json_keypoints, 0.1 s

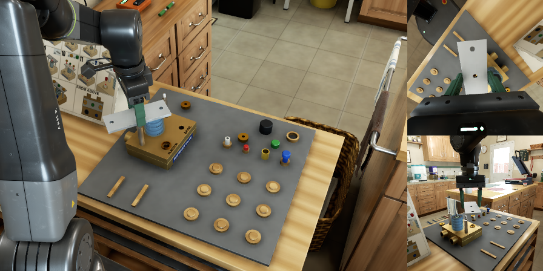R 467 109 1020, 0 0 -100, 63 77 0, 58. Base. Camera -120 -365 1677, 63 32 -71, 44 -90 -1
{"arm": {"points": [467.8, 109.3, 1139.6, 442.8, 79.1, 1019.8, 492.0, 139.2, 1019.5]}, "base": [0.0, 0.0, 0.000]}

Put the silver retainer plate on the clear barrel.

{"arm": {"points": [487.5, 112.2, 1148.7, 470.2, 83.1, 1028.7, 504.6, 141.8, 1028.8]}}
